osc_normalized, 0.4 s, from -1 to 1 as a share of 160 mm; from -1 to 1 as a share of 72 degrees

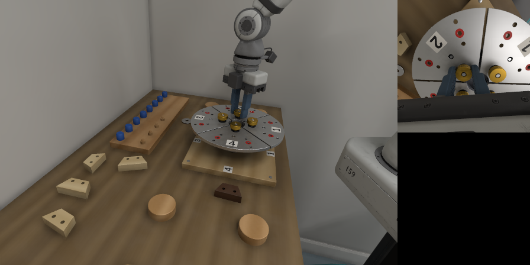R 394 -243 113, 0 0 -100, -55 83 0, 27. Base. Camera 575 338 388, -10 -86 -51, -99 9 6

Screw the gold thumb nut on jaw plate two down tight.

[0.003, 0.001, -0.001, 0.000, -0.002, -0.211, 1.00, 0.000, 0.000, 0.000]
